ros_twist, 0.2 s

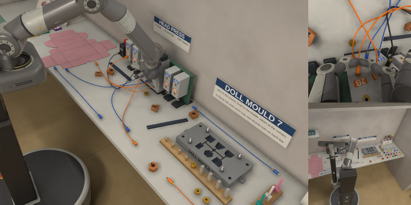R 689 -95 96, 20 36 -91, -12 93 34, 0, tips 0 -14 159, 30 126 155, 0 6 162, -30 126 156. Base. Camera -28 -1224 1107, 42 62 -66, 86 -51 6

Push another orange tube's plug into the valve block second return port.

twist: {linear: {x: -0.004, y: -0.004, z: 0.021}, angular: {x: 0.00, y: 0.00, z: 0.00}}
gripper: {position: 0.000}
thumb: {thumb_x: 0.000, thumb_y: 0.000, thumb_z: 0.000}
index: {index_x: 0.000, index_y: 0.000, index_z: 0.000}
middle: {middle_x: 0.000, middle_y: 0.000, middle_z: 0.000}
ring: {ring_x: 0.000, ring_y: 0.000, ring_z: 0.000}
cmd_vel: {linear: {x: 0.000, y: 0.000}, angular: {z: 0.00}}
